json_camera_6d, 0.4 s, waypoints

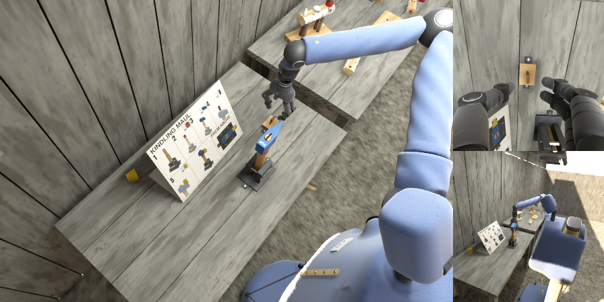R 216 -180 1440, -5 48 88, 77 58 -27, 48, tips 0 -36 177, 15 35 178, -15 35 178. Base. Camera 1296, 6 -47 -88
{"arm": {"position": [0.216, -0.180, 1.440], "rotation": [0.636, -0.662, 0.398, 0.770, 0.579, -0.267], "gripper": 0.048, "thumb": [0.000, -0.036, 0.177], "index": [0.015, 0.035, 0.178], "middle": [-0.015, 0.035, 0.178]}, "base": [0.000, 0.000, 0.000]}

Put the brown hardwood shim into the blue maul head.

{"arm": {"position": [0.216, -0.176, 1.447], "rotation": [0.636, -0.662, 0.396, 0.770, 0.582, -0.263], "gripper": 0.048, "thumb": [0.000, -0.036, 0.177], "index": [0.015, 0.036, 0.178], "middle": [-0.015, 0.035, 0.178]}, "base": [0.000, 0.000, 0.000]}
